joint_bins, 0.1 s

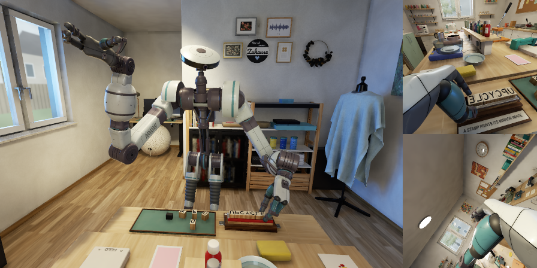R joints 65 16 -1 127 13 -75 101, 705 -222 710, 75 64 16, 63 -77 12, 119, tips 21 -14 152, 30 130 154, 6 130 155. L joints 6 31 17 119 48 -72 24, 560 377 41, 10 -46 -88, -98 -21 0, 20, tips 21 -30 153, 23 -85 155, 9 -56 79. Torso joints 537. Base. Camera 1339 273 546, -95 -20 -22, -21 98 1

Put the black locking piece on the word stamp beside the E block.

128 128 128 128 128 128 128 255 128 128 128 128 128 128 128 128 128 128 128 128 128 128 128 128 41 128 128 128 128 128 128 128 128 128 128 128 128 128
